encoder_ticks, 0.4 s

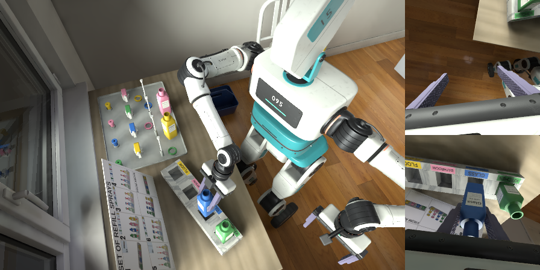R joints 110 -1 -114 89 -92 66 90, 503 54 178, 38 0 -93, -1 100 0, 54. L joints 110 94 -91 126 -80 106 -147, 300 410 253, 0 0 -100, 0 -100 0, 128. Torso joints 344. Base. Camera 717 356 1168, -32 -46 -83, -80 60 -2
3297,2040,750,3062,998,2798,3078,54,3297,3117,1009,3482,1137,3249,380,128,344,0,0,2048

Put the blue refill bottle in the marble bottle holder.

3271,2033,729,3064,967,2778,3100,44,3297,3117,1009,3482,1137,3249,380,128,345,0,0,2048
